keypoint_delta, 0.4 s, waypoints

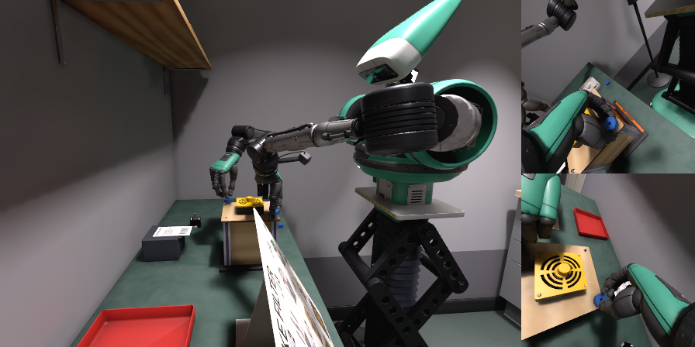R -113 254 891, 1 100 1, -61 2 -79, 12, tips 15 32 125, 24 58 126, 7 60 126, -10 40 66, -21 39 60. L 40 269 765, 0 100 0, -19 0 -98, 20, tips 14 -29 124, 24 -64 126, 6 -63 126, -10 -43 56, -22 -42 51. Base. Camera 450, 0 21 98, 100 0 0

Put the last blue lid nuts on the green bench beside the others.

R501499501496500495502499502t500502499i500499500m500499500r499500500l500500501 L501500500502499514497499486t501489497i499506498m500504498r500500500l500500500 B500500500
